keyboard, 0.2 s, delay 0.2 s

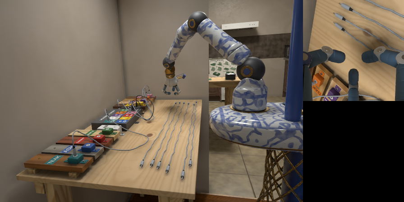R 128 291 1429, 11 86 49, -31 50 -81, 30, tips 0 -23 133, 20 11 133, -20 11 133. Base. Camera 395, -1 23 97, 100 6 0

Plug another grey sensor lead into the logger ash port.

> d10 f20 w26 e1 l1
